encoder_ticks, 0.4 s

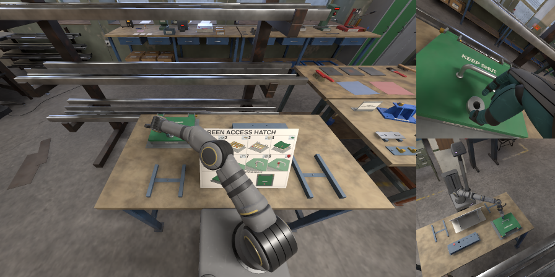R joints -27 66 39 47 -75 61 94, 583 382 81, 7 17 -98, 94 -34 1, 21, tips 13 16 105, 13 62 105, 5 36 62. Torso joints 587. Base. Head 0 49. Camera 18 160 677, 66 0 -75, 0 -100 0
1744,2798,2492,2584,1191,2743,3112,21,13,16,105,13,62,105,5,36,62,587,0,0,2048,2048,2603

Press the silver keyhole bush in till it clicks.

1746,2805,2491,2585,1195,2738,3115,4,13,24,105,13,53,105,5,36,63,587,0,0,2048,2047,2602
